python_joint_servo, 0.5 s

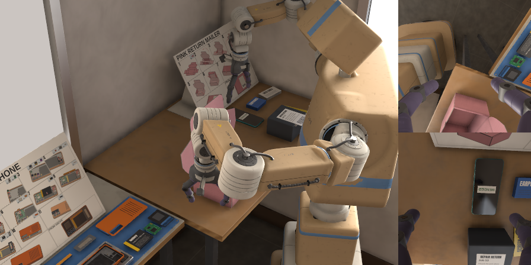R joints 119 69 -130 95 -77 9 -129, 337 -512 956, -1 1 -100, -47 -88 -1, 124, tips 0 -70 146, 0 70 147. L joints 102 37 -91 109 -83 14 -19, 374 204 1020, -1 -17 -98, 100 -4 0, 72, tips 0 44 146, 0 -44 146. Torso joints 547. Base. Camera 227 1471 2135, 11 -82 -57, -99 -13 0
right.servo_j([2.084, 1.213, -2.265, 1.650, -1.338, 0.161, -2.260])
right.gripper.move(0.124)
right.move_thumb(0.000, -0.070, 0.146)
right.move_index(0.000, 0.070, 0.147)
left.servo_j([1.776, 0.645, -1.592, 1.896, -1.443, 0.236, -0.330])
left.gripper.move(0.072)
left.move_thumb(0.000, 0.044, 0.146)
left.move_index(0.000, -0.044, 0.146)
torso.move(0.547)
base.move(0.000, 0.000, 0.000)

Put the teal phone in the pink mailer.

right.servo_j([1.861, 1.301, -2.230, 1.496, -1.183, 0.095, -2.463])
right.gripper.move(0.123)
right.move_thumb(0.000, -0.070, 0.147)
right.move_index(0.000, 0.069, 0.147)
left.servo_j([1.781, 0.646, -1.590, 1.895, -1.447, 0.240, -0.331])
left.gripper.move(0.071)
torso.move(0.546)
